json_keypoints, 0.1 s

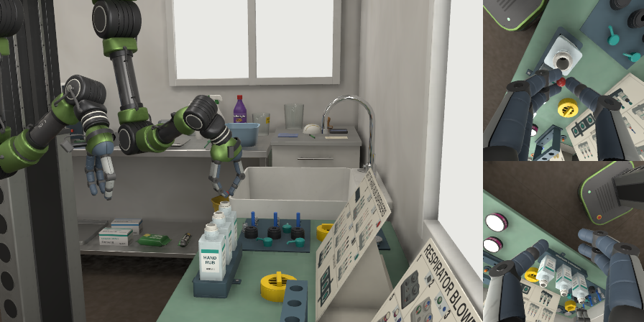R 391 -195 283, 0 0 -100, -91 42 0, 41, tips 0 -30 145, 12 29 147, -12 28 146. L 518 153 212, 0 0 -100, 62 78 0, 4, tips 0 11 146, 12 -11 147, -12 -9 147. Base. Camera 1266 -1051 592, -49 85 -20, 87 50 -2
{"right": {"points": [391.0, -195.5, 402.6, 419.0, -208.2, 282.6, 363.2, -182.3, 282.6], "thumb": [0.0, -30.0, 145.4], "index": [11.5, 28.8, 146.7], "middle": [-11.5, 28.4, 146.1]}, "left": {"points": [517.7, 152.7, 332.1, 524.9, 162.0, 212.1, 510.2, 143.5, 212.1], "thumb": [0.0, 10.8, 146.0], "index": [11.5, -10.5, 147.5], "middle": [-11.5, -9.4, 147.3]}, "base": [0.0, 0.0, 0.000]}

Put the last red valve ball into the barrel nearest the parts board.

{"right": {"points": [391.1, -195.5, 402.6, 419.0, -208.3, 282.6, 363.4, -182.4, 282.6], "thumb": [0.0, -29.7, 145.3], "index": [11.5, 28.9, 146.7], "middle": [-11.5, 28.6, 146.0]}, "left": {"points": [515.5, 154.8, 330.3, 521.7, 162.7, 210.3, 509.2, 147.0, 210.3], "thumb": [0.0, 6.8, 144.0], "index": [11.5, -6.4, 145.8], "middle": [-11.5, -6.5, 146.3]}, "base": [0.1, -0.1, 0.000]}
